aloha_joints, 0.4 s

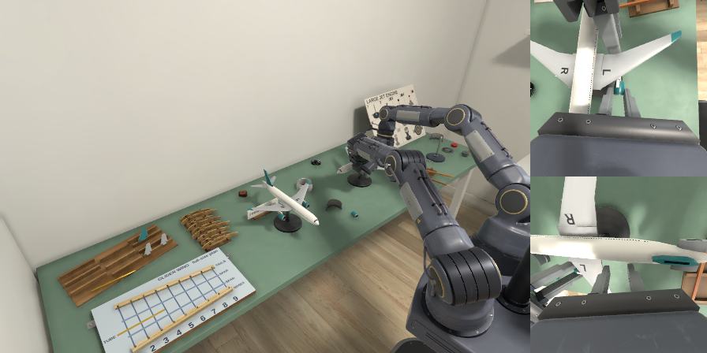R joints 20 60 9 41 -15 83 -13, 618 -356 94, -7 24 -97, -1 -97 -24, 31. L joints -37 86 -23 30 36 56 102, 613 -258 89, 10 -53 -84, -98 8 -17, 18. Torso joints 511. Base. Camera -43 858 848, 65 -55 -53, -65 -76 -1
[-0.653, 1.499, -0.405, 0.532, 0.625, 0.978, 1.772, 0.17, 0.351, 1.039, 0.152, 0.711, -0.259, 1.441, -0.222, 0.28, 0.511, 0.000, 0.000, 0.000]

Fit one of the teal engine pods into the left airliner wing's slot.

[-0.651, 1.497, -0.404, 0.535, 0.626, 0.976, 1.770, 0.26, 0.351, 1.039, 0.152, 0.711, -0.258, 1.441, -0.222, 0.29, 0.511, 0.000, 0.000, 0.000]
